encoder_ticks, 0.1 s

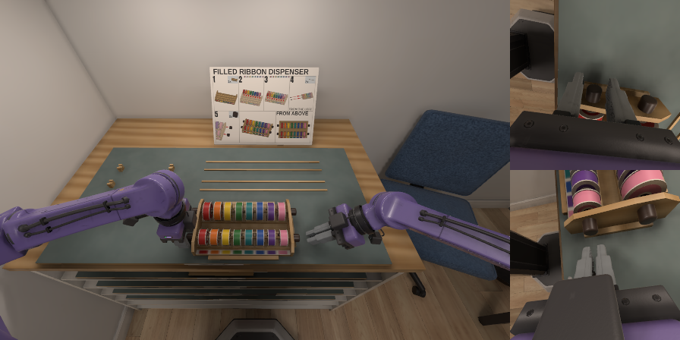R joints 84 83 77 130 -49 -54 -48, 366 -158 46, -1 71 -71, 100 0 0, 9. L joints 76 64 97 134 -63 -110 15, 366 191 51, 0 0 -100, 100 0 0, 35. Torso joints 700. Base. Camera 128 1 594, 66 0 -75, 0 -100 0
3002,2991,2921,3527,1495,1429,1506,9,2914,2773,3153,3568,1336,793,2219,35,700,0,0,2048

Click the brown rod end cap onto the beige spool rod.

3046,3003,2942,3532,1499,1349,1585,39,2947,2819,3170,3574,1393,771,2188,35,700,0,0,2048
